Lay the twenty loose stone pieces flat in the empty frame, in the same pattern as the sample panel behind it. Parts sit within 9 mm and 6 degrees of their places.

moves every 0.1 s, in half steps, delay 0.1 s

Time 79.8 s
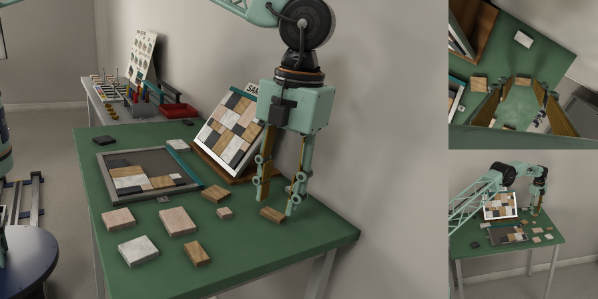C522 R537583394500600500575500434061e433469440

R500526500
R500520500
R500512500
R500508500
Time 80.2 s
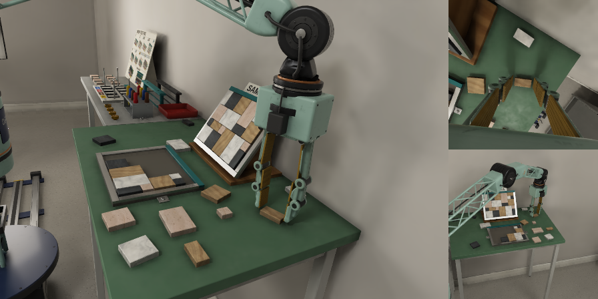C522 R537588394500600500575500434061e433471440

R500502500
hold
R500500500500498500486
R500500500
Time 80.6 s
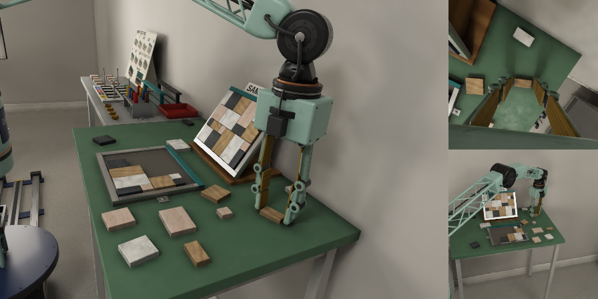C522 R537588394500600500575500434061e433471440

hold
hold
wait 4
R500484500
R498470501500502500500
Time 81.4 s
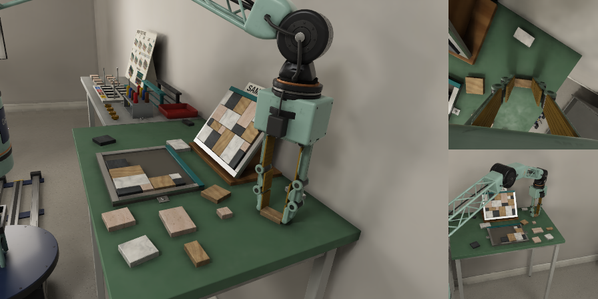C522 R537588394500600500575500434050e433471440

R484460509500506500500
R465466522500510500500
R444470535500514500500
R430478542500514500500
